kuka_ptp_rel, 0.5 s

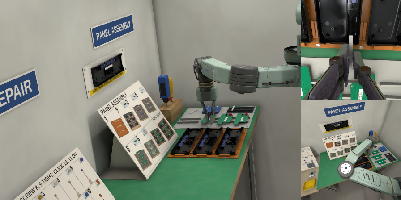R joints -71 101 85 124 78 88 27, 615 53 51, 0 0 -100, 99 16 0, 6. Torso joints 599. Base. Camera -59 1842 694, 45 -85 -27, -89 -44 -13

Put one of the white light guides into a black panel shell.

PTP_REL {A1 -6.32, A2 -1.85, A3 1.78, A4 -13.29, A5 2.30, A6 1.50, A7 20.82}
GRIP(6.5)
